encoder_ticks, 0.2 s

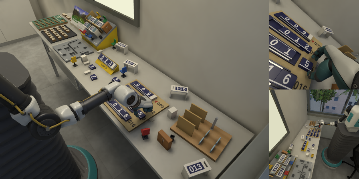R joints 9 16 79 13 -51 4, 493 -353 50, 0 0 -100, 99 -11 0, 45, tips 15 16 124, 23 77 125, 7 76 125, -10 40 66, -21 39 60. Torso joints 458. Base. Camera 51 -752 754, 52 53 -68, 70 -71 -1
2147,2225,2952,2191,1464,2099,45,15,16,124,23,77,125,7,76,125,-10,40,66,-21,39,60,458,0,0,2048

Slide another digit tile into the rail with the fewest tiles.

2155,2220,2916,2197,1487,2083,45,15,16,124,23,77,125,7,77,125,-10,40,65,-21,39,59,458,0,0,2048
